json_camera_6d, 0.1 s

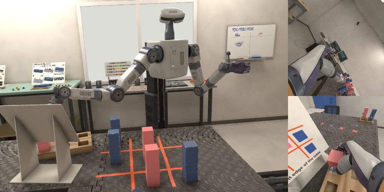R -494 164 1044, 20 90 -38, -96 11 -25, 62, tips 15 10 125, 21 86 126, 4 87 125, -13 88 122, -28 90 109. L 585 -195 1340, -48 9 -88, -88 -7 47, 96, tips 15 12 123, 21 -106 124, 4 -106 125, -13 -107 122, -28 -104 102. Base. Camera 534, -5 -97 -25
{"right": {"position": [-0.494, 0.164, 1.044], "rotation": [0.189, -0.416, -0.889, -0.961, 0.106, -0.254], "gripper": 0.062, "thumb": [0.015, 0.010, 0.125], "index": [0.021, 0.086, 0.126], "middle": [0.004, 0.087, 0.125], "ring": [-0.013, 0.088, 0.122], "little": [-0.028, 0.090, 0.109]}, "left": {"position": [0.585, -0.195, 1.340], "rotation": [0.022, -0.994, -0.109, -0.879, -0.070, 0.471], "gripper": 0.096, "thumb": [0.015, 0.012, 0.123], "index": [0.021, -0.106, 0.124], "middle": [0.004, -0.106, 0.125], "ring": [-0.013, -0.107, 0.122], "little": [-0.028, -0.104, 0.102]}, "base": [0.000, 0.000, 0.000]}

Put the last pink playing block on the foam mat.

{"right": {"position": [-0.494, 0.165, 1.044], "rotation": [0.189, -0.416, -0.889, -0.961, 0.106, -0.254], "gripper": 0.066, "thumb": [0.015, 0.006, 0.125], "index": [0.021, 0.088, 0.126], "middle": [0.004, 0.087, 0.125], "ring": [-0.013, 0.088, 0.122], "little": [-0.027, 0.090, 0.110]}, "left": {"position": [0.585, -0.195, 1.340], "rotation": [0.021, -0.994, -0.108, -0.879, -0.070, 0.471], "gripper": 0.096, "thumb": [0.015, 0.012, 0.123], "index": [0.021, -0.106, 0.124], "middle": [0.004, -0.106, 0.125], "ring": [-0.013, -0.107, 0.122], "little": [-0.028, -0.104, 0.102]}, "base": [0.000, 0.000, 0.000]}
